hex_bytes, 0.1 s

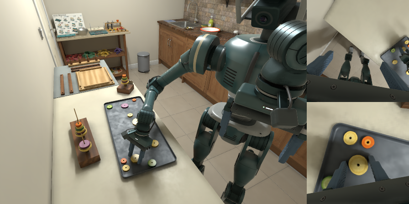R -84 669 510, -24 93 -28, -76 0 65, 50. L 211 286 257, 0 100 0, -80 0 60, 110. Base. Camera 690, 0 57 82, 100 0 0

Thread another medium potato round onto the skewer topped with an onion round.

800800800800800800925800800800800800800000800800800
